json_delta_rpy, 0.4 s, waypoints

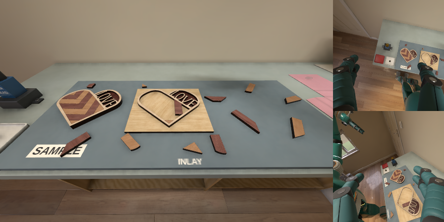R 432 -82 399, 5 94 -32, 92 -17 -34, 111, tips 0 -65 146, 12 63 147, -12 63 147. L 323 433 496, 41 7 -91, 17 -99 0, 126, tips 0 75 145, 12 -74 147, -12 -74 147. Base. Head 0 45. Camera 189 0 238, 71 0 -71, 0 -100 0

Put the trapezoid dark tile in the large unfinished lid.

{"right": {"position": {"x": 3.9, "y": -8.2, "z": -34.2}, "rotation": {"roll": -12.6, "pitch": -2.2, "yaw": 1.2}, "grip": 0.68, "thumb": {"thumb_x": 0.0, "thumb_y": 9.8, "thumb_z": -0.3}, "index": {"index_x": 0.0, "index_y": -17.5, "index_z": -0.4}, "middle": {"middle_x": 0.0, "middle_y": -17.5, "middle_z": -0.4}}, "left": {"position": {"x": 0.0, "y": -0.3, "z": 0.2}}, "head": {"pan": 0.8, "tilt": -0.9}}
